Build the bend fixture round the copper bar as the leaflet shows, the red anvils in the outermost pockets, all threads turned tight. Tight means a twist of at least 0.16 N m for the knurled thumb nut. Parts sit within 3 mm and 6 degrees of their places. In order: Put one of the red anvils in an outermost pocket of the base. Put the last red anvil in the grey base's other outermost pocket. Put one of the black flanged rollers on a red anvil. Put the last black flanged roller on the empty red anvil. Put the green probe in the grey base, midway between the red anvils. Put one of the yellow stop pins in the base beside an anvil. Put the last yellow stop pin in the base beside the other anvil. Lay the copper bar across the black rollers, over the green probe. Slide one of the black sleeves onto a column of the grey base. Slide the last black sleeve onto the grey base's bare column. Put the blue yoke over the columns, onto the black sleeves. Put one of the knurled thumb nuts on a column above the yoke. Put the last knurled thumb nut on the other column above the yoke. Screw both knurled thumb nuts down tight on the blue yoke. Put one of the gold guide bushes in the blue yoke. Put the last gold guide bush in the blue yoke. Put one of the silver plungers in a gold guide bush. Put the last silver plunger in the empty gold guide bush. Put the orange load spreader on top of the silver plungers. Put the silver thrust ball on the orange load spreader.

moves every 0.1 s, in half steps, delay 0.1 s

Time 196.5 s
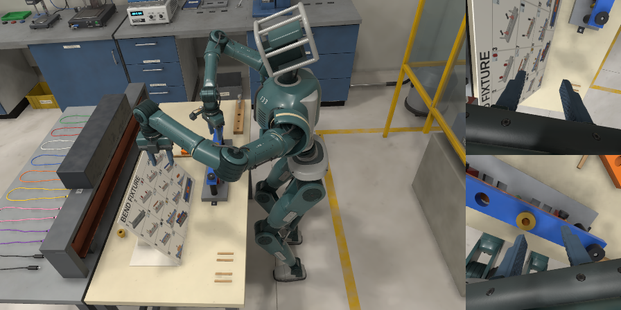C542 R460735550500600499441501581050e471659622 L418693462500600500600500494050e481664430

R506476602 L441474505500500500500e467466556
R508476603 L463494500e480482533
R508476600 L483500499
R508476600
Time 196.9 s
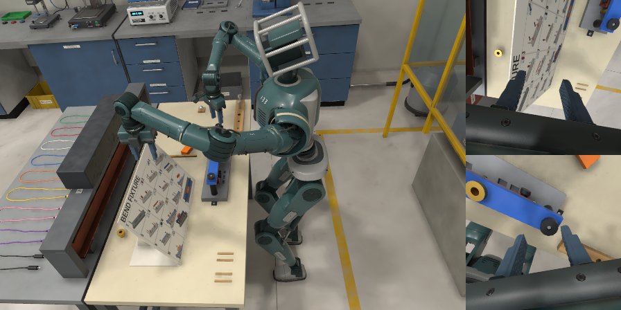C542 R462730572500600498441502581050e483659644 L409690463500600500600500494050e476659439

R506478602501500498500e574518580
R506478602e578524575
R506476602e579530568
R505476600e578536560
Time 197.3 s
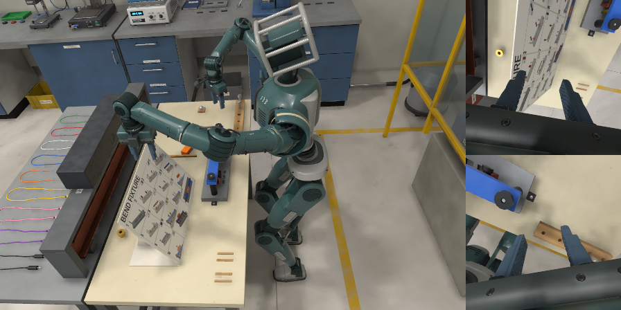C542 R463725595501600498441502581050e501665661 L409690463500600500600500494050e476659439

R505482600e576540550
R503488596501500498500e570538540
R504498571e548534527
R502508541e525522513
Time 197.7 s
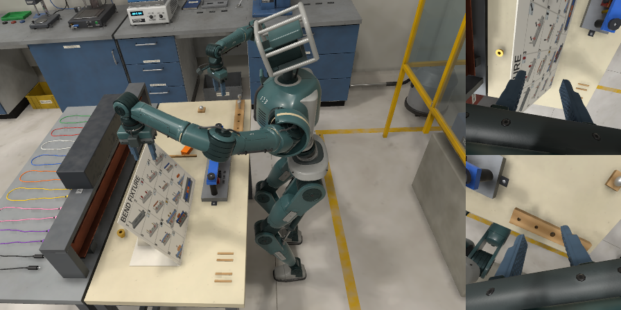C542 R464722615501600498441502581050e515674670 L409690463500600500600500494050e476659439

R499508520
hold
hold
L500500500
hold
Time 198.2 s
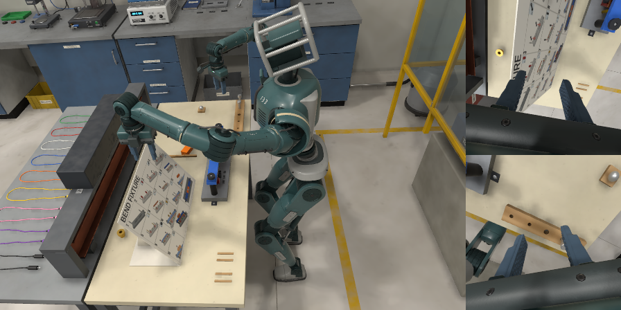C542 R464723617501600499441501581050e517675671 L409690462500600500600500494050e476659439

B499501499
B497503496
B495505494
R501500498 B493507491
B491509488
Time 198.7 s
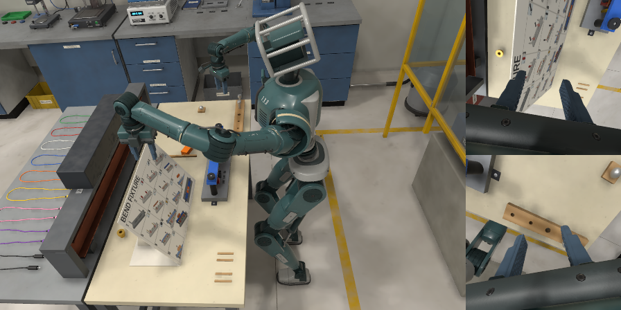C542 R468723616501600499443501582050e521675669 L409690463500600500600500492050e476659438

B489511486
B486512484
B484514481
B483516478
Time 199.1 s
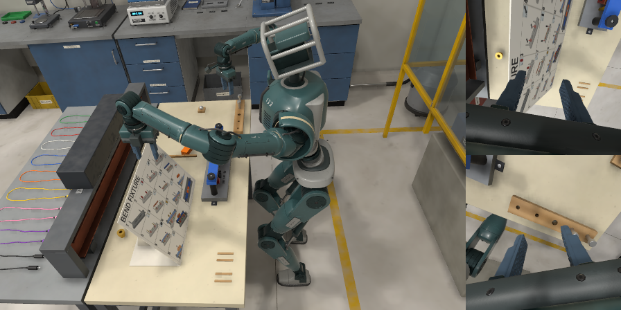C542 R477723615501600499447501585050e533675665 L411690464500600500599500487050e477659436

B481518476
B479520474
B478522472
B476524469
